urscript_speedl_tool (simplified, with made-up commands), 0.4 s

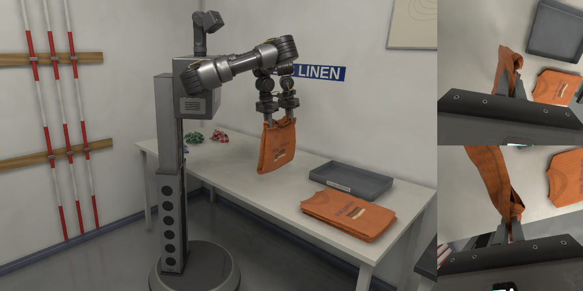R 258 394 1488, 16 99 4, 66 -8 -75, 9. L 398 399 1626, 18 98 6, 66 -8 -75, 8. Base. Camera 736, 0 32 95, 100 -1 0

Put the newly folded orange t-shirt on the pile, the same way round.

right: speedl(in_tool([0.002, 0.003, -0.014, -0.02, 0.00, -0.01]), a=5)
right: rq_move(241)
left: speedl(in_tool([0.003, 0.002, -0.014, -0.02, -0.01, 0.00]), a=5)
left: rq_move(244)
set_base([0.000, 0.000, 0.000])
